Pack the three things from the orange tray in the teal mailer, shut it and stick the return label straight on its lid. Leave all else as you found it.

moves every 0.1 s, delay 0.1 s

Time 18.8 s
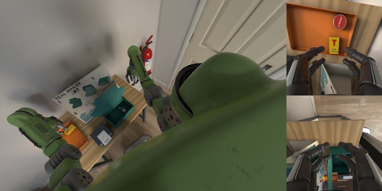C561 R480662369487598484577499436022t518481647i518518647m482519647r482481647e517616310 L355681282500600500417500555051t518534647i518467647m482467647r482533647e417627237

L502534500500503500500
L502532501
L501525501
L501520499t500497500i500503500m500503500r500497500
L500516499t500492500i500509500m500508500r500492500
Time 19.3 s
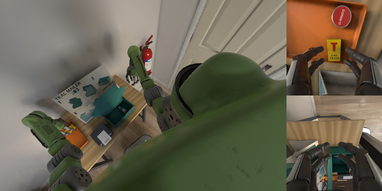C561 R480662369487598484577500436022t518481647i518518647m482519647r482481647e517616310 L355696283501600500418501558055t518536647i518465647m482464647r482536647e417629237

L501515499t500488500i500512500m500512500r500488500
L501509499t500495500i500504500m500505500r500495500
Lt500495499i500508498m500508498r500492498
Lt500489497i500517495m500516495r500484495
Lt500483494i500526491m500524491r500476491
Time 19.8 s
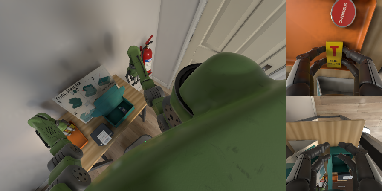C561 R480662369487598484577500436022t518481647i518518647m482519647r482481647e517616310 L355702283500600500418500558038t518527647i518473647m482473646r482527646e417630238

Lm500523492r500476492
hold
hold
L501499499
hold
L502499500
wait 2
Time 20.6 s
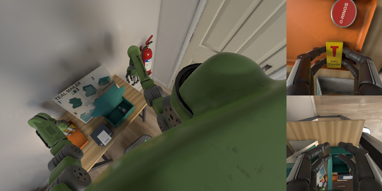C561 R480662369487598484577500436022t518481647i518518647m482519647r482481647e517616310 L355702283500600500418500558033t518525646i518475646m482475645r482525646e417630237

hold
L501482499
L503467498
L513463498500494500500
L527471497500486499500
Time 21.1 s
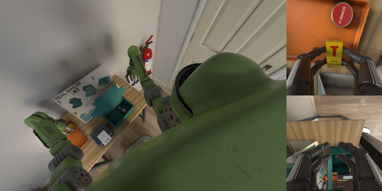C561 R480662369487598484577500436022t518481647i518518647m482519647r482481647e517616310 L355696283500600500418500558033t518525646i518475646m482475645r482525646e418630237

L540478496500479499500
L548485495499475499500
L552488495499473499500
L551488495500473499500
L551488495500473499500
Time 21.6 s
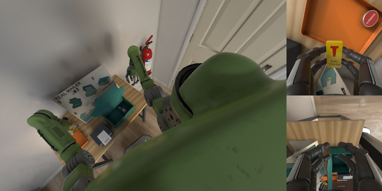C561 R480662369487598484577500436022t518481647i518518647m482519647r482481647e517616310 L375685281499600500403499525033t518525646i518475646m482475645r482525646e432635230

L551489496499473499500
L551490499499473499500
L550492503500473499500
L550494509500473498500
L549497514500473498500
